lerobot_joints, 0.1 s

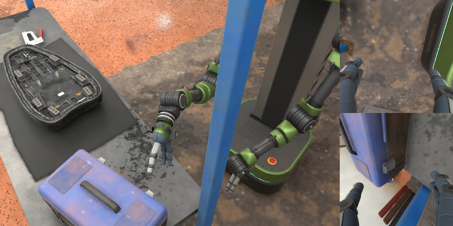R joints -6 33 89 24 -44 169, 807 -79 774, 58 35 -74, -74 -17 -66, 126, tips 0 -75 145, 12 74 146, -12 74 147. L joints -21 11 64 14 -112 22, 410 69 322, 0 0 -100, -100 0 0, 126, tips 0 75 145, 12 -74 147, -12 -74 147. Torso joints 293. Camera 1211 328 1679, -50 -44 -74, -66 75 0
{"right_j1.pos": -5.5, "right_j2.pos": 33.2, "right_j3.pos": 89.3, "right_j4.pos": 24.4, "right_j5.pos": -43.6, "right_j6.pos": 168.6, "right_grip.pos": 100, "right_thumb_x.pos": 0.0, "right_thumb_y.pos": -75.2, "right_thumb_z.pos": 145.1, "right_index_x.pos": 11.5, "right_index_y.pos": 74.1, "right_index_z.pos": 146.2, "right_middle_x.pos": -11.5, "right_middle_y.pos": 74.4, "right_middle_z.pos": 146.8, "left_j1.pos": -20.9, "left_j2.pos": 10.8, "left_j3.pos": 63.7, "left_j4.pos": 14.2, "left_j5.pos": -112.0, "left_j6.pos": 21.7, "left_grip.pos": 100, "left_thumb_x.pos": 0.0, "left_thumb_y.pos": 75.2, "left_thumb_z.pos": 145.4, "left_index_x.pos": 11.5, "left_index_y.pos": -74.1, "left_index_z.pos": 146.5, "left_middle_x.pos": -11.5, "left_middle_y.pos": -74.1, "left_middle_z.pos": 146.5, "t1.pos": 292.7}

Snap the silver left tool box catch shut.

{"done": true}
